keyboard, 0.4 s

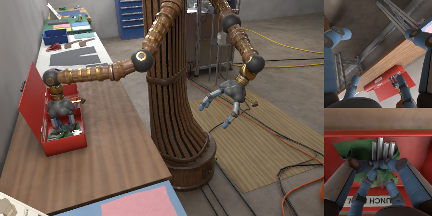R -513 704 1008, 0 100 -1, -42 -1 -91, 12, tips 0 -16 179, 16 0 179, 1 16 178, -15 0 179. L 232 608 959, -57 81 -15, 28 2 -96, 160, tips 0 89 179, 90 0 179, 0 -90 179, -90 0 179. Base. Camera 1599, -2 51 86, 100 3 0

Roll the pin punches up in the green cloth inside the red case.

R> a1 w4 i3 j1 z11 thumb 0 -7 0 index 4 -1 0 middle -1 4 0 ring -6 0 0 L> x1
